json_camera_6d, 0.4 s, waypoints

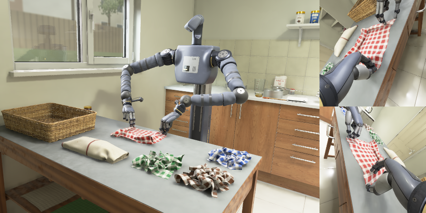R -182 117 1556, 4 100 -5, 26 -6 -96, 42, tips 15 20 124, 23 77 125, 7 77 125, -10 41 66, -21 39 60. L 42 157 1447, -5 98 21, 95 -2 30, 0, tips 13 -54 121, 22 -55 124, 5 -59 123, -10 -43 56, -22 -42 51. Base. Camera 463, 4 -98 -21
{"right": {"position": [-0.182, 0.117, 1.556], "rotation": [0.964, -0.023, 0.266, 0.264, -0.060, -0.963], "gripper": 0.042, "thumb": [0.015, 0.020, 0.124], "index": [0.023, 0.077, 0.125], "middle": [0.007, 0.077, 0.125], "ring": [-0.010, 0.041, 0.066], "little": [-0.021, 0.039, 0.060]}, "left": {"position": [0.042, 0.157, 1.447], "rotation": [-0.293, -0.212, 0.932, 0.955, -0.016, 0.297], "gripper": 0.000, "thumb": [0.013, -0.054, 0.121], "index": [0.022, -0.055, 0.124], "middle": [0.005, -0.059, 0.123], "ring": [-0.010, -0.043, 0.056], "little": [-0.022, -0.042, 0.051]}, "base": [0.000, 0.000, 0.000]}

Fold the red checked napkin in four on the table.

{"right": {"position": [-0.186, 0.121, 1.561], "rotation": [0.963, -0.023, 0.268, 0.267, -0.054, -0.962], "gripper": 0.060, "thumb": [0.010, 0.003, 0.124], "index": [0.023, 0.077, 0.125], "middle": [0.007, 0.077, 0.125], "ring": [-0.010, 0.041, 0.066], "little": [-0.021, 0.039, 0.060]}, "left": {"position": [0.042, 0.160, 1.447], "rotation": [-0.295, -0.210, 0.932, 0.955, -0.022, 0.297], "gripper": 0.000, "thumb": [0.020, -0.080, 0.104], "index": [0.020, -0.040, 0.117], "middle": [0.005, -0.048, 0.117], "ring": [-0.010, -0.043, 0.056], "little": [-0.021, -0.041, 0.051]}, "base": [0.000, 0.000, 0.000]}
